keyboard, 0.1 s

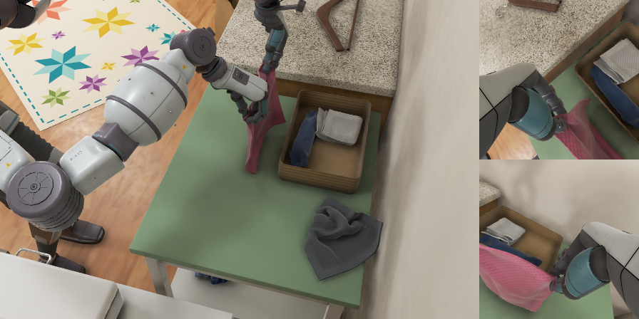R 25 846 882, 7 99 9, 96 -5 -28, 0, tips 22 44 154, 32 63 155, 6 59 153. L 79 846 1077, -21 87 -46, -34 -50 -80, 0, tips 19 -48 153, 29 -68 155, 5 -67 154. Camera 1079, 0 76 65, 100 1 0

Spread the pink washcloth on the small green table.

R> a3 f9 w1 k1 l1 L> a3 f9 w1
